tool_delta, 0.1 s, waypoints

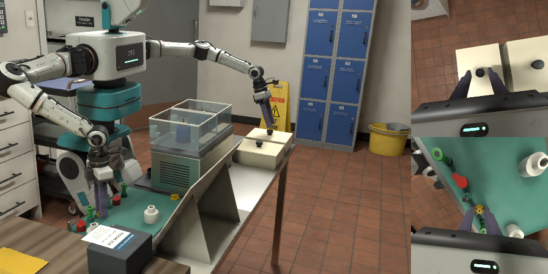R -321 670 1199, 0 100 -1, 53 0 -85, 29. L 338 569 1934, 32 94 -13, -39 0 -92, 50. Base. Camera 687, 1 32 95, 100 -3 0

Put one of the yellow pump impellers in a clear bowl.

R508498412500500511486 L500500499500500500500 B500500500
